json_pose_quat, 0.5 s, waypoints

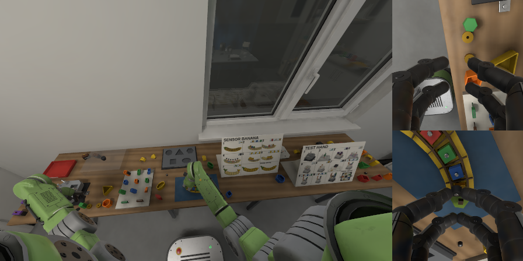R 445 7 61, 11 16 -98, -82 57 0, 8, tips 18 -13 146, 18 11 147, -18 5 146, -18 -7 146. L 362 600 146, 0 0 -100, 99 -16 0, 22, tips 18 19 147, 18 -19 147, -18 -19 147, -18 19 147. Base. Camera 113 -5 915, 68 -7 -73, -10 -100 0
{"right": {"position": [0.445, 0.007, 0.061], "rotation": [0.088, -0.462, 0.882, 0.044], "gripper": 0.008, "thumb": [0.018, -0.013, 0.146], "index": [0.018, 0.011, 0.147], "middle": [-0.018, 0.005, 0.146], "ring": [-0.018, -0.007, 0.146]}, "left": {"position": [0.362, 0.600, 0.146], "rotation": [0.002, -0.762, -0.648, 0.000], "gripper": 0.022, "thumb": [0.018, 0.019, 0.147], "index": [0.018, -0.019, 0.147], "middle": [-0.018, -0.019, 0.147], "ring": [-0.018, 0.019, 0.147]}, "base": [0.000, 0.000, 0.000]}

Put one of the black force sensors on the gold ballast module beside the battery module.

{"right": {"position": [0.449, 0.007, 0.067], "rotation": [0.204, -0.246, 0.946, 0.051], "gripper": 0.000, "thumb": [0.018, -0.006, 0.143], "index": [0.018, 0.000, 0.142], "middle": [-0.018, -0.004, 0.141], "ring": [-0.018, 0.002, 0.142]}, "left": {"thumb": [0.019, 0.020, 0.147], "middle": [-0.018, -0.018, 0.147], "ring": [-0.018, 0.018, 0.147]}}
